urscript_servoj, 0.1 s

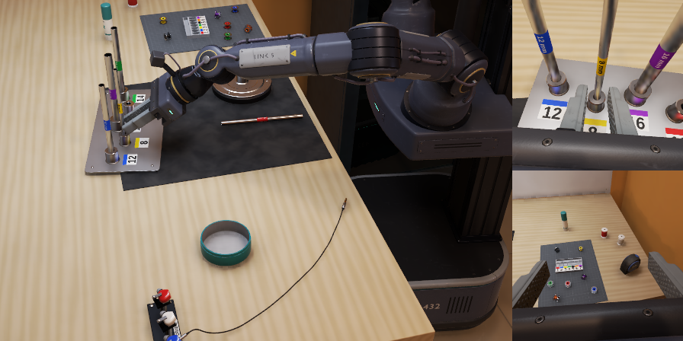R joints 35 -45 17 121 26 34 136, 356 -292 330, 91 -6 -40, -1 -99 12, 110. L joints 29 52 43 73 -97 28 -129, 756 289 57, 82 1 -58, 1 -100 0, 22. Torso joints 371. Camera 599 1550 945, -6 -77 -63, -100 8 0
servoj([0.6166, -0.7823, 0.2894, 2.1064, 0.4616, 0.6016, 2.3695]) # right
rq_move(0) # right
servoj([0.5139, 0.9084, 0.7473, 1.2711, -1.6912, 0.4893, -2.2504]) # left
rq_move(204) # left
set_torso([0.371])

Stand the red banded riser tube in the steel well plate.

servoj([0.5357, 0.8513, 0.7545, 1.3467, -1.6905, 0.4956, -2.1619]) # left
